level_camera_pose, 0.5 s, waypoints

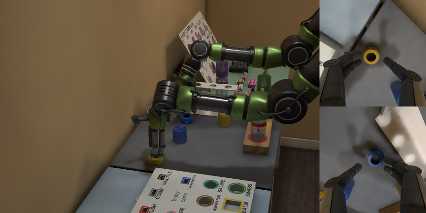R 64 782 1512, -1 100 -2, 80 2 60, 50, tips 0 -35 146, 12 33 147, -12 33 147. L -55 780 1247, -15 99 -2, -23 -2 97, 50, tips 0 34 145, 12 -33 146, -12 -33 147. Base. Camera 831, -2 45 89, 100 5 0
R516695628499600498580502560050t500500500i500500500m500500500 L486695562485599498477498597050t500500500i500500500m500500500 B500500500

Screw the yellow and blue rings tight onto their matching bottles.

R517702630500600500580500560050t500500499m500501500 L487702562485599498477498597050m500499500 B500499500
